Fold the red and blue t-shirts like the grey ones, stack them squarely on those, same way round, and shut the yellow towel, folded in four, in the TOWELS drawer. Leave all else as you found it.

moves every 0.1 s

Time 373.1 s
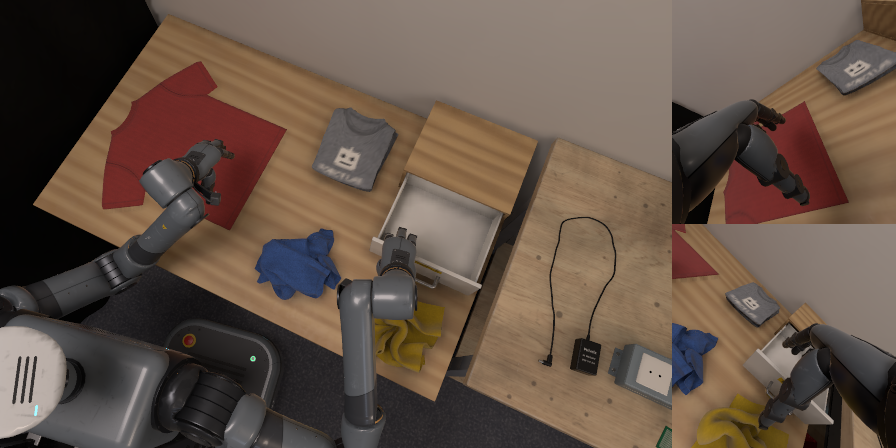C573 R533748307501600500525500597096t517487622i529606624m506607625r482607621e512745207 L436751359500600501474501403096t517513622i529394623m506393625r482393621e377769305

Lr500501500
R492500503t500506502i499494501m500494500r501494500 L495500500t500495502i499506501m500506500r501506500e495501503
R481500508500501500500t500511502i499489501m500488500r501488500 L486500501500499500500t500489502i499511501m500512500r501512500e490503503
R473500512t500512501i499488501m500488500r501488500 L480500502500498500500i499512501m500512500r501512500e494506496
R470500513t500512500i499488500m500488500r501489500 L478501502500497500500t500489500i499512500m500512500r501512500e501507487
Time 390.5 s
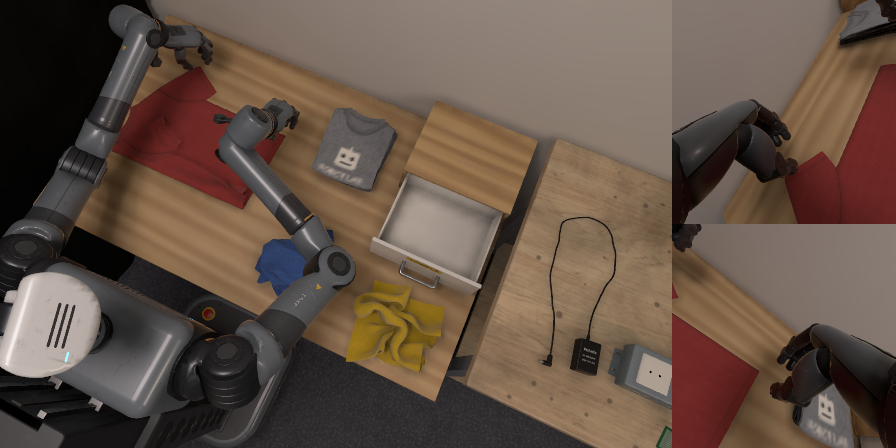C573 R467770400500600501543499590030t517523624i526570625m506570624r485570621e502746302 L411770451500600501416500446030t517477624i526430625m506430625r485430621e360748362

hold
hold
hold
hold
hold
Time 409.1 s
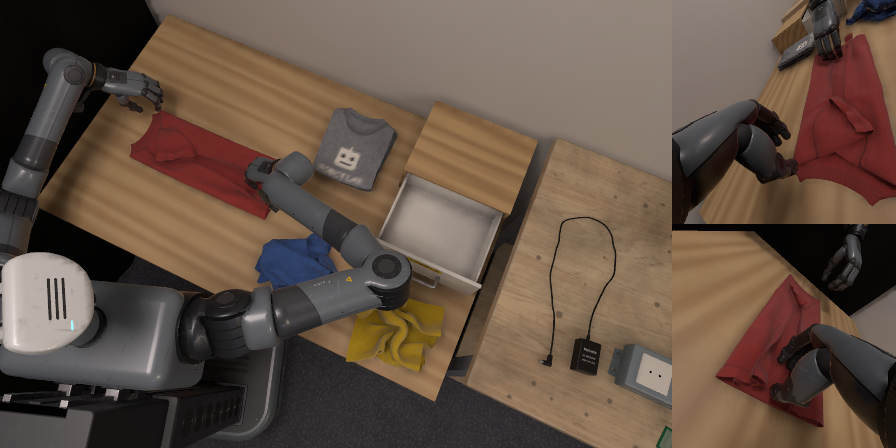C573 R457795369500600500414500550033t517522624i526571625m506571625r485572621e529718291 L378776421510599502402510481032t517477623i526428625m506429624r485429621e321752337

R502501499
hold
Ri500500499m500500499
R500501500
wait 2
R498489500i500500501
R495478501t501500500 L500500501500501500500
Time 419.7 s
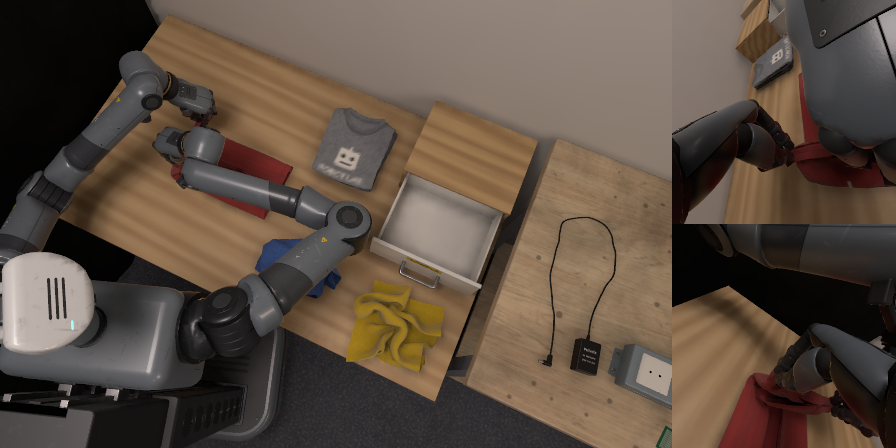C573 R405770377484598507415483549000t515539624i524550625m506552625r487548621e511730320 L420769407487598512401487496000t516463624i524448625m506449625r487453621e341749345

R532501485501500504500 L532500484502500504500
R534503484502500505500 L534503483502500505500
R535505483502500505500 L535504483503500505500
R535506483502500505500 L535505483503500505500
R534507484502500505500 L534506484502500505500
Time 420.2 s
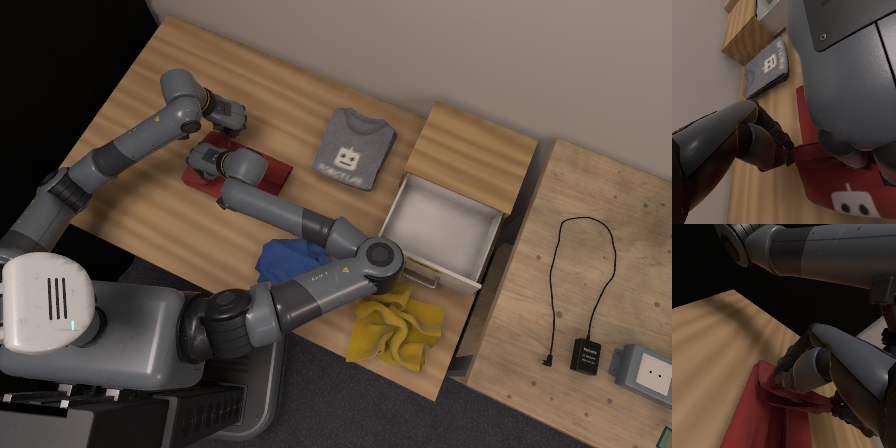C573 R424772368475596512417472549000t515539624i524550625m506552625r487548621e525724299 L438772398478596516403478495000t516463624i524448625m506449625r487453621e353747346

R533508484502500504500 L533508484502501504500e521489504
R531510485501499504500 L531509485502501504500e515483506
R529512486501499503500 L529511486502500503500e514481506
R527513488501500503500 L526513487502500502500e516489502
R524515489501500503500 L524515488501500502500
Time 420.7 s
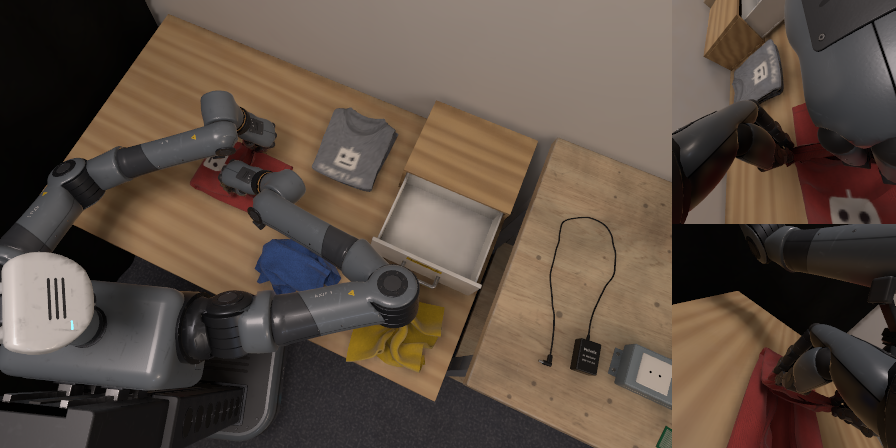C573 R439777361469594514419466547000t515539624i524550625m506552625r487548621e531711282 L453777391471594519404472495000t516463624i524448625m506449625r487453621e363740348

R521515490 L522515489501500502500
R519514491500500502500 L519514491502500502500
R517514491500500502500 L517513492
R515514492 L515513493501500501500
R513513494501499501500 L513513493
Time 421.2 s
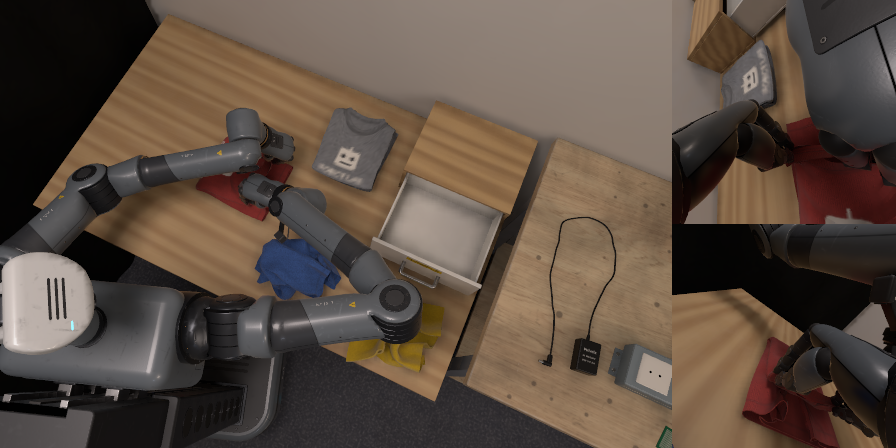C573 R449785357465592516420462547000t515539624i524550625m506552625r487548621e531710275 L463785387468592520405468494000t516463624i524448625m506449625r487453621e373740345

R511512494 L511513494500500501500
R507508496500500501500 L506508497
L502502499
hold
hold
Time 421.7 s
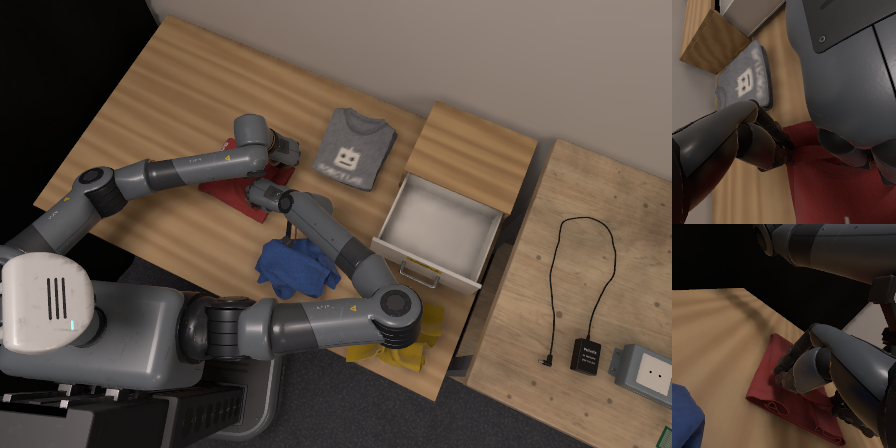C573 R452789355464592516421461547000t515539624i524550625m506552625r487548621e531711273 L466788385467592520406468494000t516463624i524448625m506449625r487453621e376741344

hold
R500501500498500497500t505529487i499484493m500491495r500501500 L500500500499500497500t504470486i499518492m500508495r500499500
R500501500497500494500t504515493i500495497m500499497r499507501 L500500500498500494500t503483493i500505498m500500498r499493500
R500500500497500493500t502496499i501510501m500511500r499513501 L500501500497500494500t501502498i501492500m500489500r499485500
R501501499497500493500t502487500i501512500m500511500r498521501e499490505 L501501500497500494500t501512499i501486500m500485500r498483501
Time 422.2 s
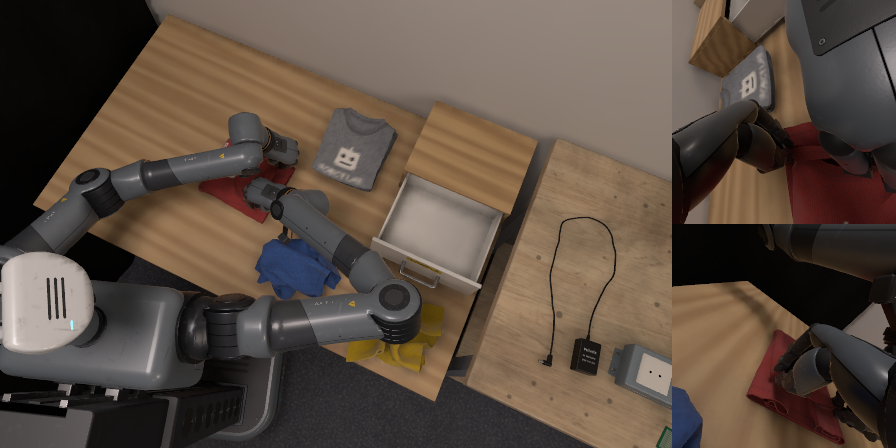C573 R452789355472595512418469548002t516539623i524555625m506558624r487557622e531709275 L467788385474595517403475495002t517462623i524444625m506442624r486443621e374743344

R502501499497500494500t502484501i502517500m500514500r499515500 L502501499497500493500t501515500i501485500m500487500r499490500
R502500499497500494500i501512500m500508500r499507499 L502501499497500493500t500512501i501489499m500492500r499492499
R502501499497500493500t500496500i501506500r500501499 L502500499497500494500t500504500i500496499
R502501499498500493500m500501500 L502501498497500494500m500499500r500497500
R502500499498500494500 L502501498497500493500t500499500
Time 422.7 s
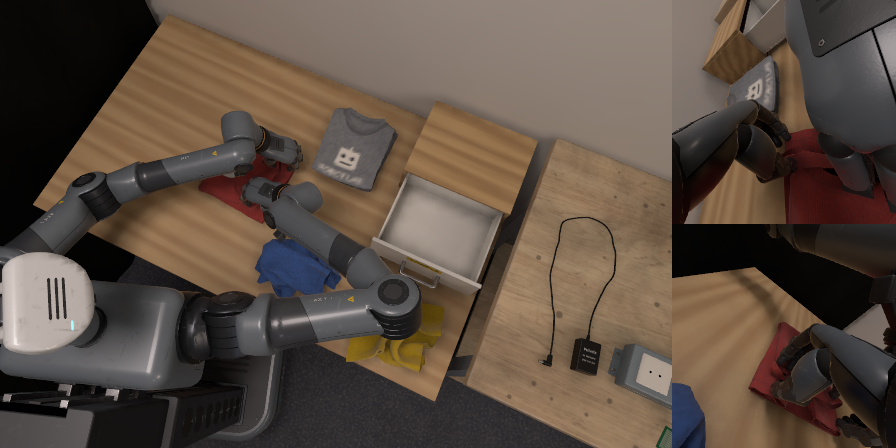C573 R454790354484598507415482549027t517525624i525568625m506568624r486568621e531707277 L468789384486598512401487496027t517475623i525432625m506432624r486432621e370746343

R503501498497500494500 L503501499497500493500
R504501498497500494500 L503501499497500494500
R504500498497500493500 L504501498496500494500
R504500498497500493500 L505501497496500493500
R505501498497500494500 L505500497497500493500
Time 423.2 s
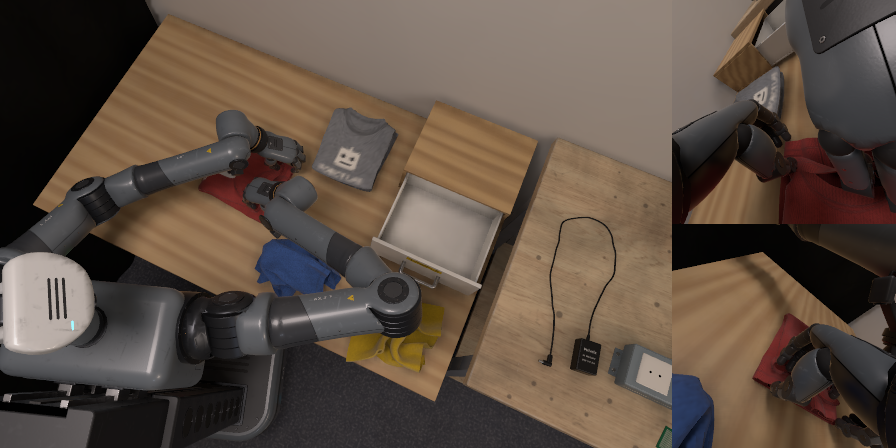C573 R457790353496600501413496550027t517525624i525568625m506568624r486568621e531707278 L471790383499600506400499497026t517475623i525432625m506432624r486432621e368750342

R507501497497500494500 L506501497497500494500
R508500496497500493500 L507501497497500494500
R509500495497500493500 L509500496497499494500
R509499496497500494500 L510499495497499494500
R507491498498501497500 L507493498499500496500
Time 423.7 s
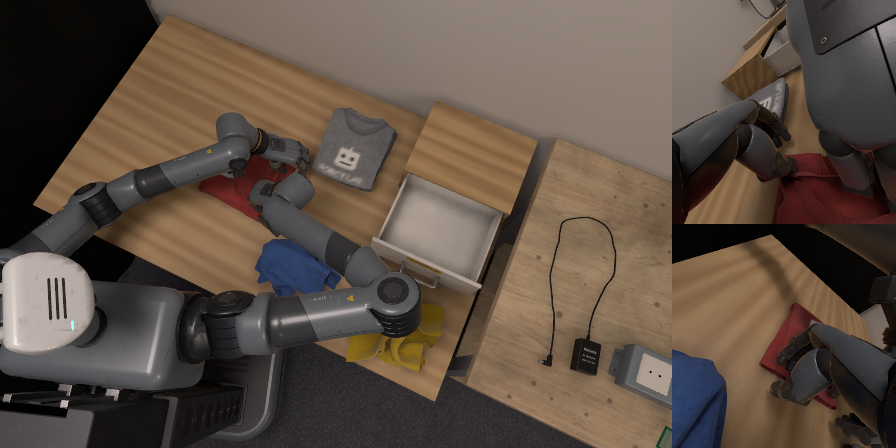C573 R461790351507600496414508550027t517525624i525568625m506568624r486568621e531706278 L476790381509600501400509496026t517474623i525432625m506432624r486432621e369753340

R504483501499503499500 L503485501
R502480503500505500500 L501479502500501500500
R501480503500506500500e499492493 L499479503500502500500
R500482504501507500500e500503492 L496482505500503500500
R500485504501508500500e502513490 L493484505500503500500
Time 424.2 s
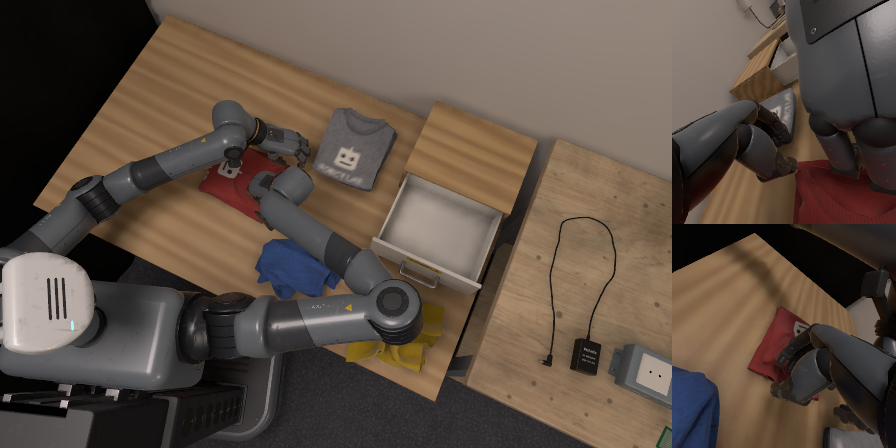C573 R463780352507600496420508559027t517525624i525568625m506568624r486568621e530702274 L475779382510599500401510500026t517474623i525432625m506432624r486432621e369749342

R500486504500509501500e503521490 L491485506500503500500
R499486505500509501500e504532490 L488486507500504500500e491488509
R499487506501509500500e502551491 L485486509499504500500e486484512
R499488507501509500500e496578493 L482487511499503500500e486487510
R500489507501509500500e482598498 L479488512500503500500e486492507
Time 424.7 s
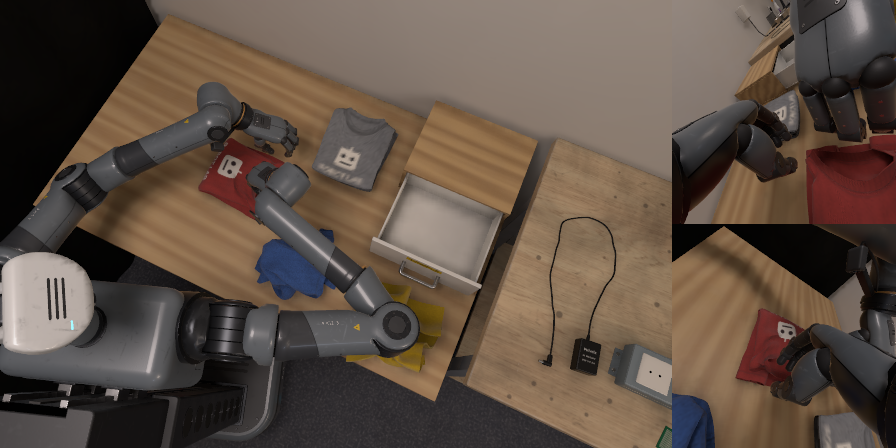C573 R462773355504600495431506572027t517525624i525568625m506568624r486568621e531726269 L467772387511599500401511506026t517474623i525432625m506432624r486432621e363743347

R499491507501510500500e468596506 L475488513500504500500
R497493507500510500500e469567511 L473489513500504500500
R495495507500508500500e483530512 L473492513500504500500
R495497506501505500500e494508508 L480495510
Re499501503 L491498504
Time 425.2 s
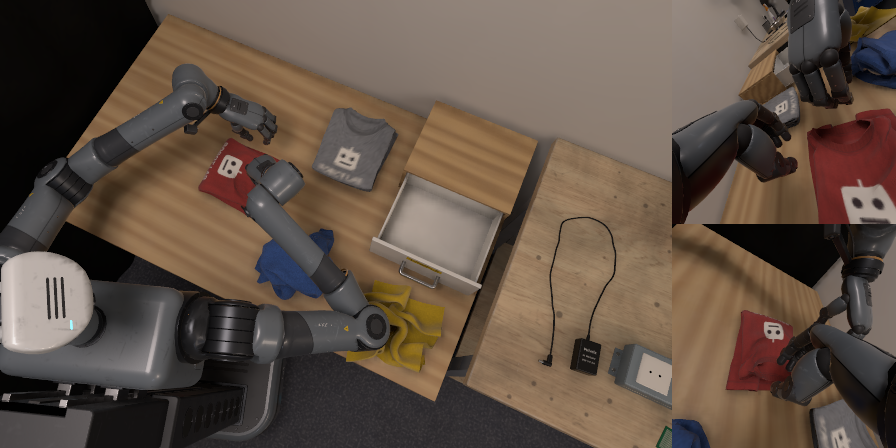C573 R461770359503600496443505582027t517525624i525568625m506568624r486568621e520756272 L455767393511599499401511512026t517474623i525432625m506432624r486432621e355741349

hold
R500499500500500500500
hold
hold
hold
L498500501 B500500499
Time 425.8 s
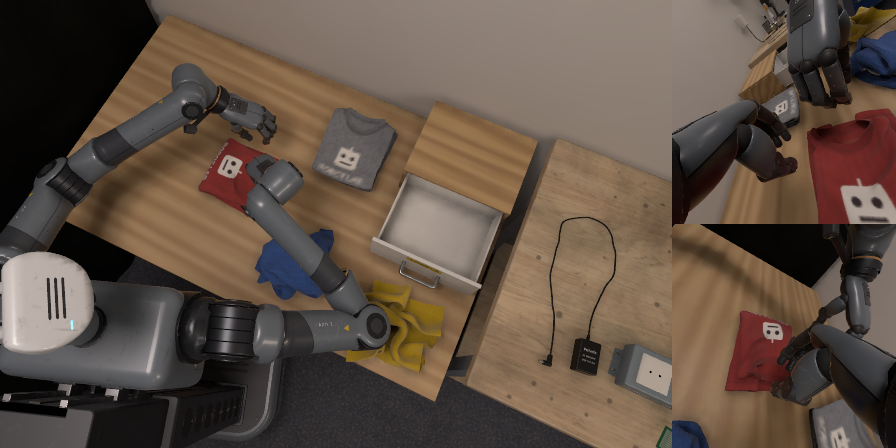C573 R461770359503600496443505582027t517525624i525568625m506568624r486568621e520755272 L455767393511599499401511512026t517474623i525432625m506432624r486432621e355741349

R501500499 B500500497
R502500498500501500500e493510498 L498500501 B500500494
R503500498e482525500 L498500500 B500500492
R503500498500501500500e476530502 L497500501500499500500 B500500491
R503500498e478524503 L494500502 B500500490
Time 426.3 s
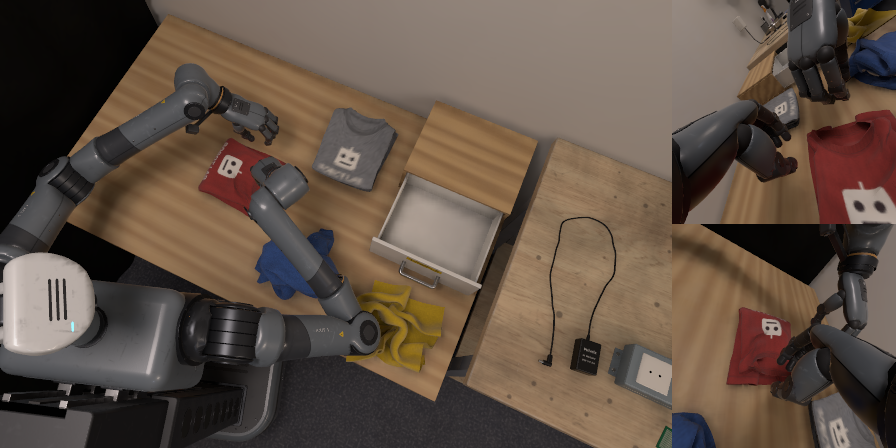C573 R464770357502600496445505583027t517525624i525568625m506568624r486568621e514764270 L456767393511599499401511513026t517474623i525432625m506432624r486432621e356741350

R502500498e482518503 L492500503499498500500 B500500488
R502500498500501499500e483517503 L491500503 B500500487
R502500498e482516504 L490500504500498500500 B500500485
R502500499e483513504 L488500505500497500500 B500500484
R502500499e485511504 L486500505500497500500 B500500483
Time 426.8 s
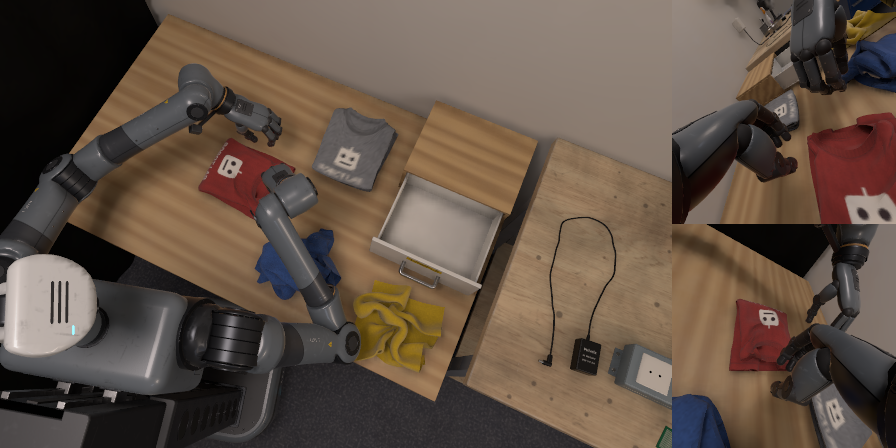C573 R471770353502600496451505587027t517525624i525568625m506568624r486568621e504773266 L458767392511599498402511514026t517474623i525432625m506432624r486432621e357742352

R502500499500501500500e487509503 L485500506500497500500 B500500482
R501500499e488508503 L484500506500497500500 B500500481
R501500498e488508504 L484500506500497501500 B500500480
R502500498e489507504 L483500506500496501500 B500500479
Re490506504 L481500508500496500500 B500500478
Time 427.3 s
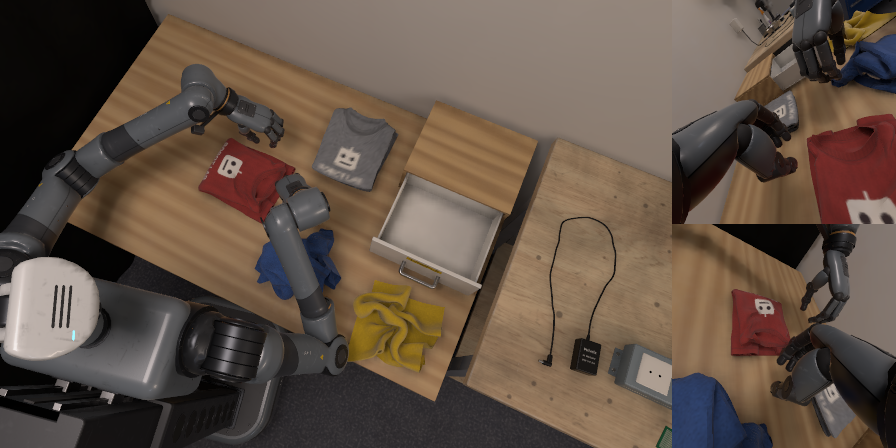C573 R479770346502600496458505591027t517525624i525568625m506568624r486568621e498778260 L460767391510599498402510515026t517474623i525432625m506432624r486432621e356744355

R501499499500501500500e490505504 L481500508500496500500 B500500477
R503499498499501498500e495502503 L480500508500496500500 B500500477
R505500498499501497500e499500501 L479500508500496500500 B500500476
R505500498e501500500 L479500508500496500500 B500500476
R504500498499500499500e501500500 L479499509500495500500 B500500476
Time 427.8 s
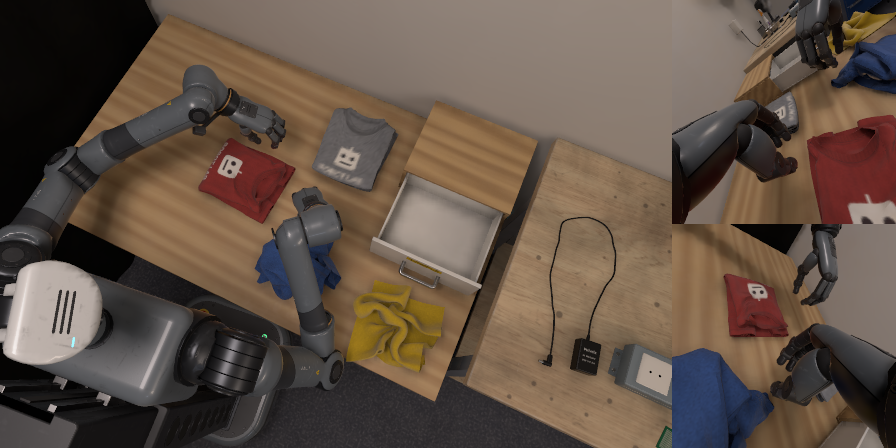C573 R489770338504600495468506595027t517525624i525568625m506568624r486568621e496779253 L461767391511599499402511516026t517474623i525432625m506432624r486432621e356746359

Re501500501 L478500510500495501500 B500500476
R501500500500500499500 L478500509500496501500 B500500476
L478500508499496500500 B500500476
L478500509500495500500 B500500476
R498500501 L478500509500495500500 B500500477
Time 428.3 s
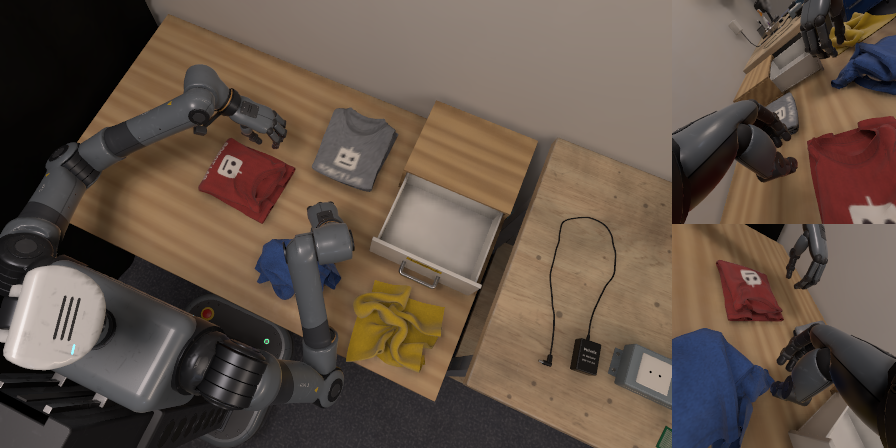C573 R497770329505600494477507597027t517525624i525568625m506568624r486568621e496779244 L461767391510599499402510516026t517474623i525432625m506432624r486432621e355747362

R497500501501500501500 L478500509500496500500 B500500477
R496499502501500502500 L478501509500496500500 B500500478
R495499503501499502500e500499500 L479500509500496500500 B500500478
R496500503501499502500e503497497 L479500509500496501500 B500500480
R498501502e506496495 L480500508500496501500 B500500481
